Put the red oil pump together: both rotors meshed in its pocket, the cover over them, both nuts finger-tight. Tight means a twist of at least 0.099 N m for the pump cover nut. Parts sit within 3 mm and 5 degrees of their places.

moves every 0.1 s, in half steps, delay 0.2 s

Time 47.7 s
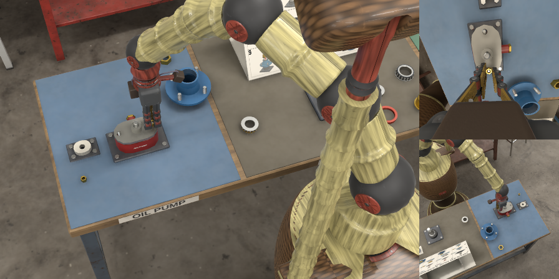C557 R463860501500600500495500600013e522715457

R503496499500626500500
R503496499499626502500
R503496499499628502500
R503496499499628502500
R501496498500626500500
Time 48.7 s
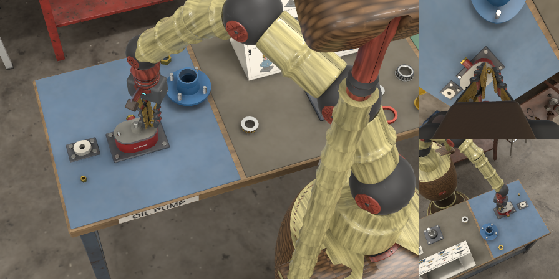C557 R463860500500600500583500444013e521715457

R502496501502618501510
R502496501502584501507
R502496501500542500500
R502496501500514500500
hold
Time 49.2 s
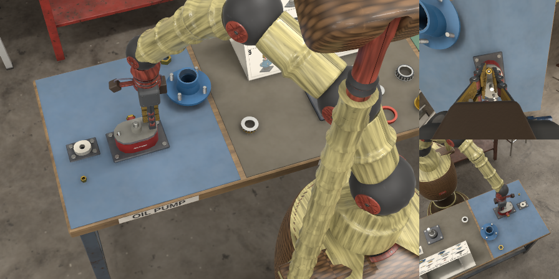C557 R463860500500600500515500401014e521716457

hold
hold
hold
hold
hold
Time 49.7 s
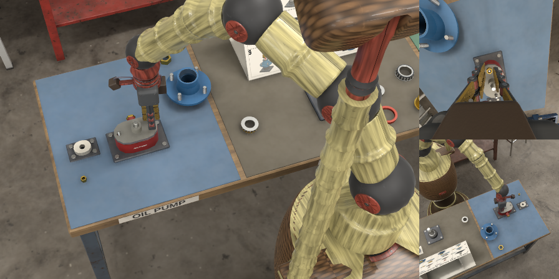C557 R463860501500600500513500401020e521715457

R504490499500450500500
R504484499500402500500
R504480499499376502500
R504482499499374502500
R503488499502372501500
R503494499502372501500
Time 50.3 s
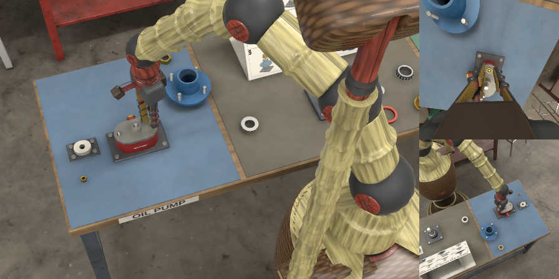C557 R463858501500600500571500429020e523714456

R503496497500374500500
R503496499500374500500
R503496499500374500500
R503496499500372500500
R503496499500372500500
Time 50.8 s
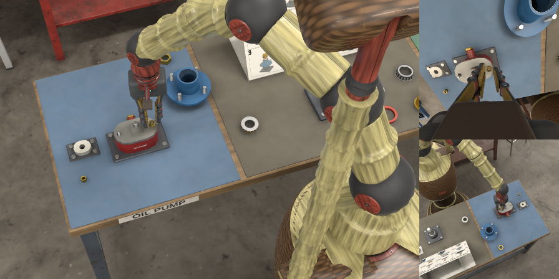C557 R463857501500600500595500532020e523714456

R504496499502374501500
R504498499502374501500
R503496499500374500500
R503496499500374500500
R503496499500374500500
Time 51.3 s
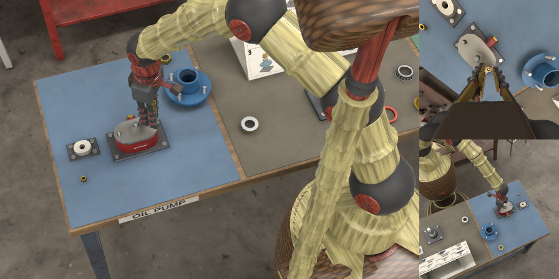C557 R463857501500600500513500599020e523714456

R503502499502372501500
R501508498502372501500
R501512498500374500500
R501512498500382500489
R503506499500418500500
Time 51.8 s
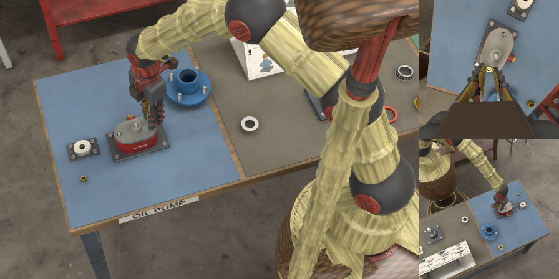C557 R463859501500600500411500546020e522715456

R503500499502468501500
R503494499499534502500
R503494497499586502500
R503496499500612500500
R503496499500618500500
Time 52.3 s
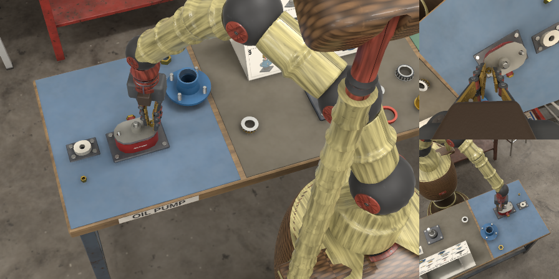C557 R463860501500600500404500529014e522716457

R503496499500618500496
R503496499500618500504
R503496499500618500500
R503496499499618502500
R503496499499618502500
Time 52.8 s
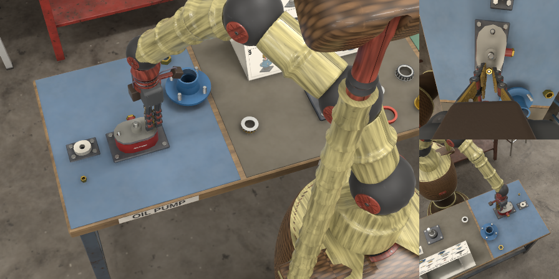C557 R463860501500600500486500599013e522716456

R503496499500618500500
R503496499500618500500
R503496499499618502500
R503496499499618502500
R503496499500618500500
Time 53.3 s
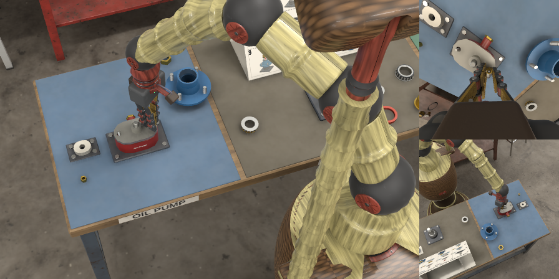C557 R463860500500600500578500563013e522716456

R503496499500616500500
R503496499499616502500
R503496499499618502500
R503496499500618500500
R503496499500618500500
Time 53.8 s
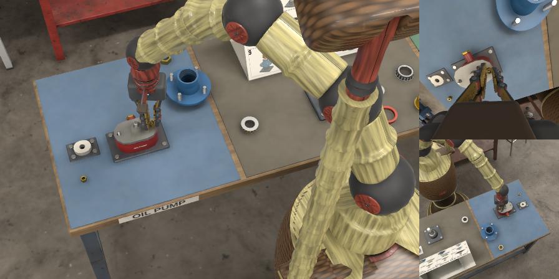C557 R463860500500600500597500476013e522716457

R503496499500618500500
R503496499500618500500
R503496499500618500500
R503496499500618500500
R503496499500610500510
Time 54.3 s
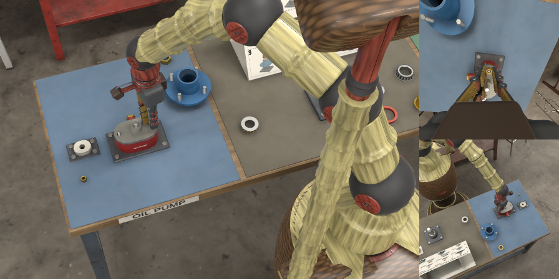C557 R463860500500600500518500402013e522716457

R503496499500576500507
R503494499500540500500
hold
hold
R504496499500500500500
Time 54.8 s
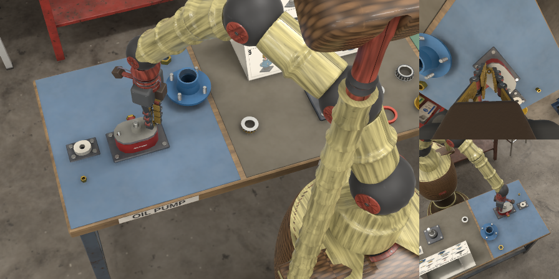C557 R463860501500600500462500407014e522716456

hold
R503498499
hold
hold
hold
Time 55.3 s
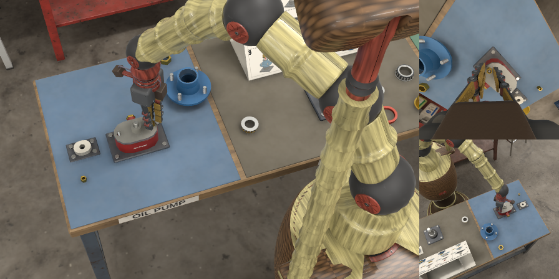C557 R463860501500600500462500408020e522716457

R504490499502452501500
R504482499502404501500
R504478499500378500500
R504480499500376500500
R503486499500376500500
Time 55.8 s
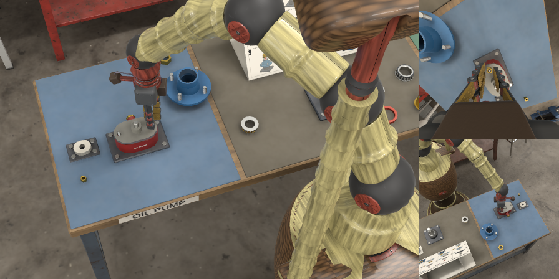C557 R463858501500600500514500401020e523715456

R503492499500376500500
R503496499500378500500
R502496501500378500500
R503496499500376500500
R503496499500376500500
